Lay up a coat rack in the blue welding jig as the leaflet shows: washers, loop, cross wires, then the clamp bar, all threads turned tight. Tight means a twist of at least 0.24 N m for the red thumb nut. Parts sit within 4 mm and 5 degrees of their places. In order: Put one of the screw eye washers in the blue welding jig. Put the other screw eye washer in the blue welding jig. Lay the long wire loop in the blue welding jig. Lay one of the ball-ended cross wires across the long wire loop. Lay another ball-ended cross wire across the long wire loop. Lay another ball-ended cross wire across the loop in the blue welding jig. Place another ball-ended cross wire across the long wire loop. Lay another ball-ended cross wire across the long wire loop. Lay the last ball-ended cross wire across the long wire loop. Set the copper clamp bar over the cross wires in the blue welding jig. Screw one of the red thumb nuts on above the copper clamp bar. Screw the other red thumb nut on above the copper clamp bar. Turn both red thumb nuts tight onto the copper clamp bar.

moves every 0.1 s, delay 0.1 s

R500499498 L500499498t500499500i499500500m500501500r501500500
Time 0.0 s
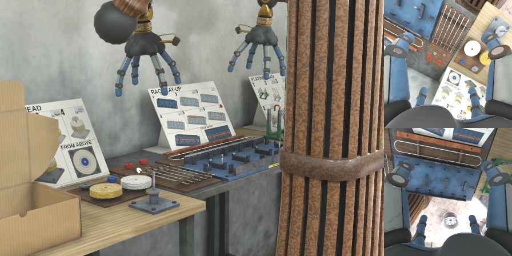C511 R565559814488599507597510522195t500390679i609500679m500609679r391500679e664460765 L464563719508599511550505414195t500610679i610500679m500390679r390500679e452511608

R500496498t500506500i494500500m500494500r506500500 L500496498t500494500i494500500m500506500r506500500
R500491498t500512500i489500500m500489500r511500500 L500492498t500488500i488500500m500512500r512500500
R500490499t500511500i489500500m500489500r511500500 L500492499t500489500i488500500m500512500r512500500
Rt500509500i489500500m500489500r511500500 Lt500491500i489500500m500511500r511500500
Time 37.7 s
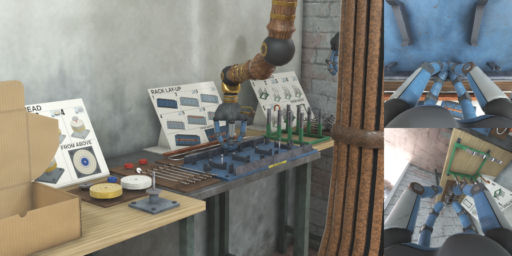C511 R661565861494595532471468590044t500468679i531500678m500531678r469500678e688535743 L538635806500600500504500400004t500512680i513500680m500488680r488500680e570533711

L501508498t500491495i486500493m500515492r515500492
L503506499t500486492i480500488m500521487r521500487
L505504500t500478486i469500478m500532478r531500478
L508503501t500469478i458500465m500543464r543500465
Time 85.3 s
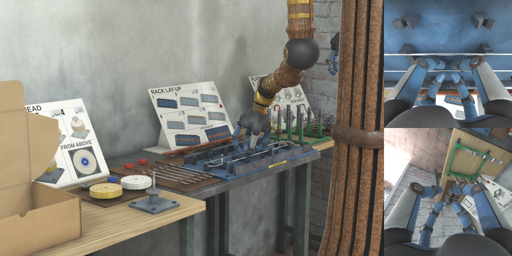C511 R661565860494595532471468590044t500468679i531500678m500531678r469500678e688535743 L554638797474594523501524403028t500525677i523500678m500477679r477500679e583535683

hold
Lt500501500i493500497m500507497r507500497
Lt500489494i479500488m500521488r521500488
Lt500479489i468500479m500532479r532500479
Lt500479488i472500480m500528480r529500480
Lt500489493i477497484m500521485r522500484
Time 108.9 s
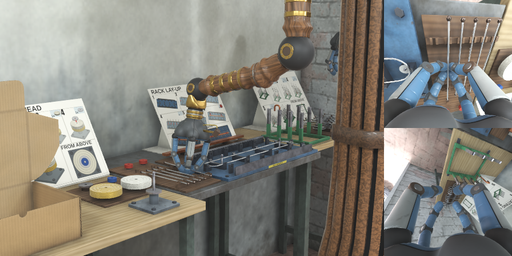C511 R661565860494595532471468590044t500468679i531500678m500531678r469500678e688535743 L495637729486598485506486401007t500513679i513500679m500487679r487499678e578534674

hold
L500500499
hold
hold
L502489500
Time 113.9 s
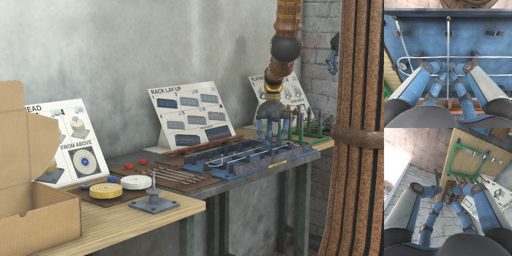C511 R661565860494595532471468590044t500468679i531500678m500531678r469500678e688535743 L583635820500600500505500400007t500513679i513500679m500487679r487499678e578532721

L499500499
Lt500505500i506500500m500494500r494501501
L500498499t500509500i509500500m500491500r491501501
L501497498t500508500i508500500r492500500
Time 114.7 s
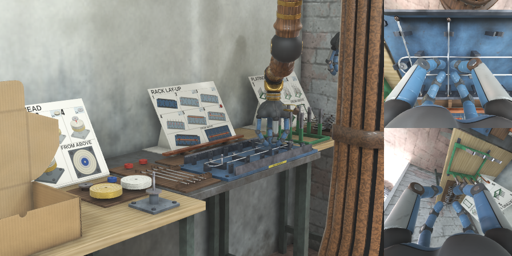C511 R661565860494595532471468590044t500468679i531500678m500531678r469500678e688535743 L583635820500600500505500400024t500522679i522500679m500478678r478500678e578532721

L499489498
L496482494501500500500m500501500r501500500
L489475488503500501500m500502500
L480476477506500502500
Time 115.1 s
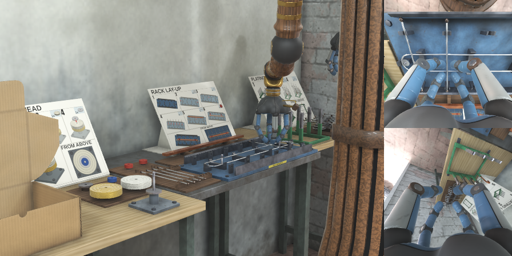C511 R661565861494595532471468590044t500468679i531500678m500531678r469500678e688535743 L582629819499600501504501400026t500522679i522500679m500476679r477499679e578532718

L471485466508500502500
L465492459509500503500
L463493458510500503500
L463494459509500503500
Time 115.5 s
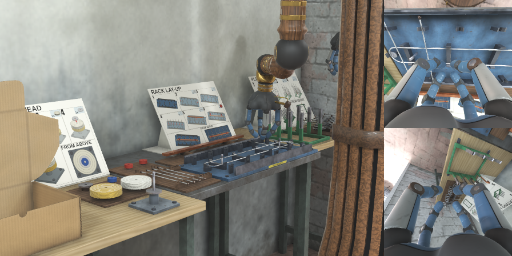C511 R661565860494595532471468590044t500468679i531500678m500531678r469500678e688535743 L568622805496599513504514401024t500522679i522500679m500478679r478500679e578535696

L463495459507500504500e502496449
L464496459506500504500e501494454
L464496459505500504500
L463497459503499504500
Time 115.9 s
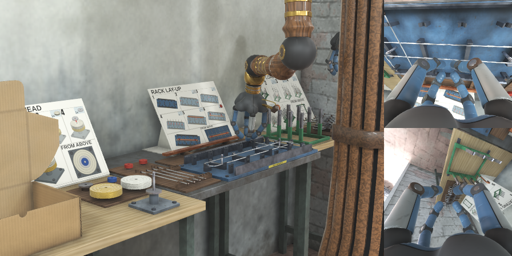C511 R661565860494595532471468590044t500468679i531500678m500531678r469500678e688535743 L552620788492597524503524403024t500522679i522500679m500478679r478500679e579534673

L463498460502499504500
L463499460500500504500
L464500460498500504500
L465501461496499504500
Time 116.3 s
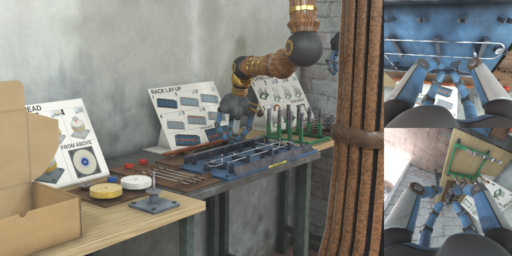C511 R661565860494595532471468590044t500468679i531500678m500531678r469500678e688535743 L535619771487596525502526403024t500522679i522500679m500478679r478500679e581530659

L464501461495499503500
L464502461494499501500
L464504461492499500500
L464505461491499500500
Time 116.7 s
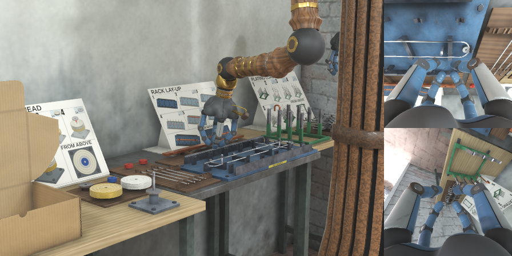C511 R661565860494595532471468590044t500468679i531500678m500531678r469500678e688535743 L519620754484597518502518402024t500522679i522500679m500478679r478500679e581528654

L464505462491499499500e491502506
L464506462490499498500
L464506462489499497500
L466508464489499497500
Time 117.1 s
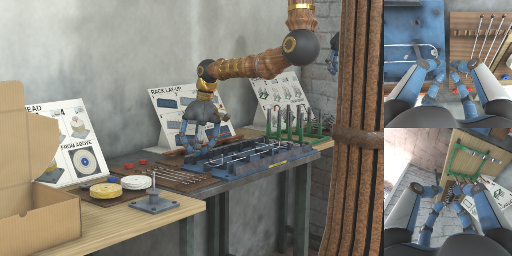C511 R661565860494595532471468590044t500468679i531500678m500531678r469500678e688535743 L502623737487599504504504400024t500522679i522500679m500478679r478500679e578529657

L469510468489499497500
L477511475492500498500
L489512487495500499500
L497510495
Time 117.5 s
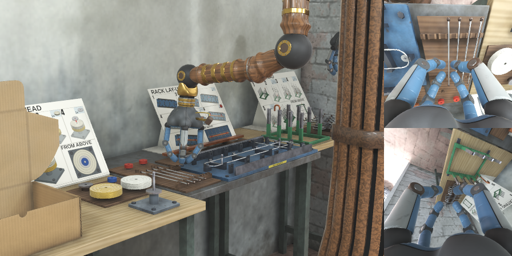C511 R661565860494595532471468590044t500468679i531500678m500531678r469500678e688535743 L490628725491599491504492400024t500522679i522500679m500478679r478500679e575532666

hold
L501500499
hold
hold
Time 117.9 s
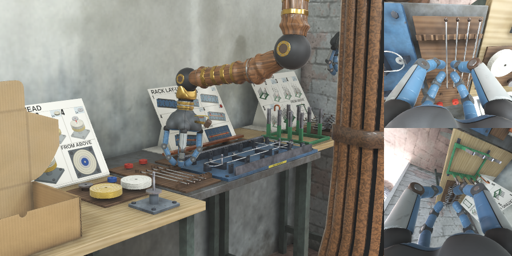C511 R661565860494595532471468590044t500468679i531500678m500531678r469500678e688535743 L490630724491599490504490401024t500522679i522500679m500478679r478500679e574532668

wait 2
L502500500
hold
L501499500
hold
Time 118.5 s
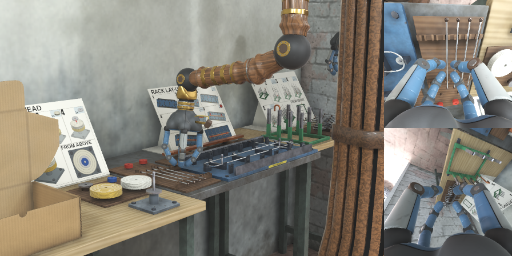C511 R661565860494595532471468590044t500468679i531500678m500531678r469500678e688535743 L490630724491599490504490401024t500522679i522500679m500478679r478500679e574532668

hold
L501504499499500501500t500498500i498500500m500502500r503500500
L501509499498500502500t500495498i494500497m500506497r506500497
L501513500497499503500t500498500i498500500m500502500r502500500
L502515500497499504500t500496498i494500497m500507497r506500497
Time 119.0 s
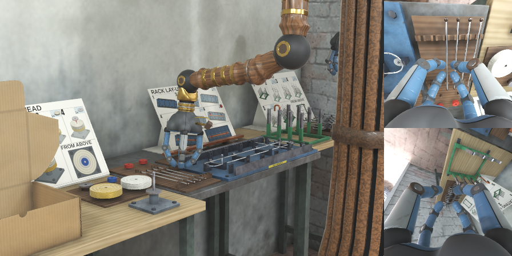C511 R661565860494595532471468590044t500468679i531500678m500531678r469500678e688535743 L490632724490599488504489401020t500520679i520500678m500480678r480500678e574532669

L502514500t500492496i488500494m500512494r512500494
L501511499499500501500t500501501i502500501m500498501r499500501
L501508499t500504502
L501506500t500506503r492500505
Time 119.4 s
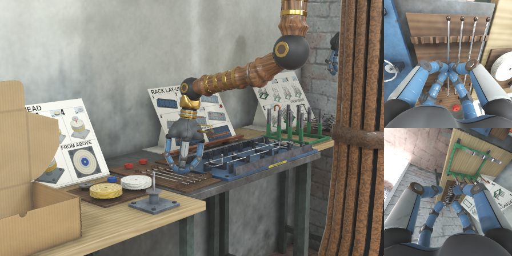C511 R661565860494595532471468590044t500468679i531500678m500531678r469500678e688535743 L490638724487598485506485401007t500514676i512500675m500488675r488500675e574533671

L500504500r495500503
Lr498500501
hold
Lr501500499
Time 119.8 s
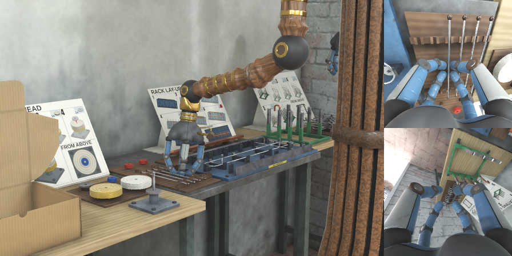C511 R661565860494595532471468590044t500468679i531500678m500531678r469500678e688535743 L490640725486598485506485401019t500520679i519501678m500482678r480500679e574533672

Lt500497500i499499501m500500501r504500499
Lt500495500i497499501m500503501r506500500
Lt500495500i497499501r505500500
Lt500495500i496499501m500504501r505500500
L501501498t500497499i497500499m500502499r504500498
Lt500492495i490500494m500509494r512500493
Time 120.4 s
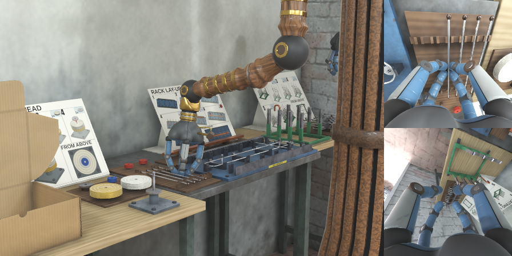C511 R661565860494595532471468590044t500468679i531500678m500531678r469500678e688535743 L490640725486598485506486401011t500515679i515500679m500485679r485500679e574533672

Lt500488491i484500489m500516489r519500487
Lt500488492i484500489m500516489r518500488
Lt500492495i488499493m501512493r514501492
Lt500497499i497497498m501505497r507501496
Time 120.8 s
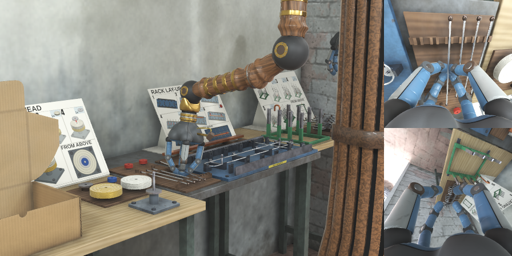C511 R661565860494595532471468590044t500468679i531500678m500531678r469500678e688535743 L490640724486598485506485401000t500510675i508503674m499490675r490499676e574533672

Lt500506503i509497505m500497504r497501503
Lt500499500i500497501m500501500r503501499
Lt500501502i504498504m500497503r498500502
Lt500499500i499499500m500501499r502500499
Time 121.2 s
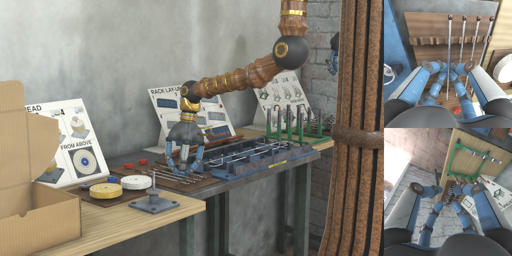C511 R661565860494595532471468590044t500468679i531500678m500531678r469500678e688535743 L490640724486598485506485401006t500513678i512501677m500488678r488500678e574533672

Lt500493496i491499494m500510494r511500494
L501499499t500487492i483499489m500519489r519500488
L500494500t500489494i485500491m500517491r517500490
L501488500t500504502i506499503m500498503r498500502
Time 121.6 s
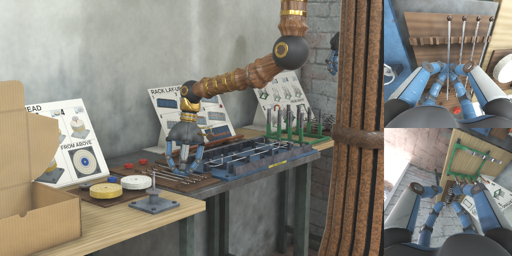C511 R661565860494595532471468590044t500468679i531500678m500531678r469500678e688535743 L490640724486598485506485401002t500511677i510501676m500489676r490500677e574533672

L502480500t500499500i501498501m500502499r503500499
L504472503t500493496i492498495m499510493r512500493
L512469512501500500500t500500501i501499501m499500500r499500500
L521472521501500499500t500501501i501499502
